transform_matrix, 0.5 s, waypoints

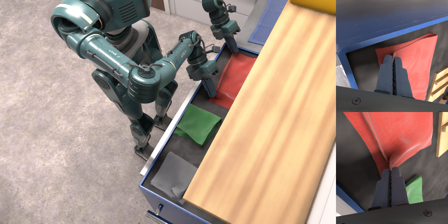R 452 -86 419, 55 -29 -79, 81 -4 58, 2. L 441 135 415, 54 -16 -83, 79 -26 56, 2. Base. Camera 736 -675 1417, -34 39 -86, 86 49 -12
right matrix: 0.195 0.813 0.548 0.452 0.957 -0.036 -0.287 -0.086 -0.214 0.581 -0.785 0.419; gripper: 0.002
left matrix: 0.305 0.785 0.539 0.441 0.952 -0.261 -0.157 0.135 0.018 0.562 -0.827 0.415; gripper: 0.002
base: 0.000 0.000 0.000

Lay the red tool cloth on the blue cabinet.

right matrix: 0.193 0.818 0.541 0.451 0.957 -0.036 -0.287 -0.087 -0.216 0.574 -0.790 0.417; gripper: 0.000
left matrix: 0.307 0.787 0.535 0.441 0.952 -0.266 -0.153 0.136 0.022 0.556 -0.831 0.414; gripper: 0.005
